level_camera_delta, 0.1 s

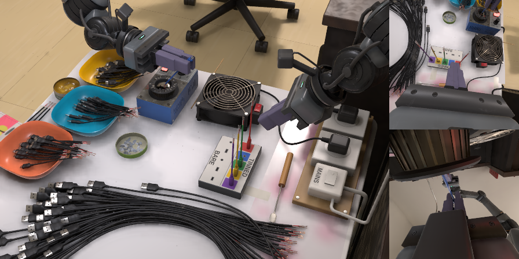R -26 627 823, 84 0 -54, 54 0 84, 8. L 123 651 684, -59 77 25, 38 0 92, 0. Base. Camera 780, -1 70 71, 100 2 0

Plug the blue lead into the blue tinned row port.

R500500500500500500492 L500500500500500500501 B500500500
